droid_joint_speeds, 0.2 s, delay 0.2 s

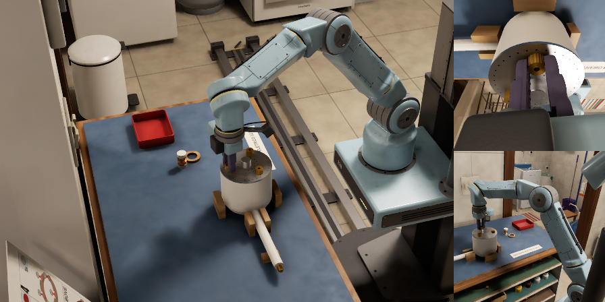R joints -14 33 16 71 -37 93 -11, 585 224 1036, 0 0 -100, 21 -98 0, 15. Torso joints 426. Camera 911 1550 2172, -18 -76 -62, -97 26 -3

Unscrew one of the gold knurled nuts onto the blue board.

[0.35, 0.02, 0.56, 0.10, -0.29, -0.04, -1.80, 0.99, 0.001]
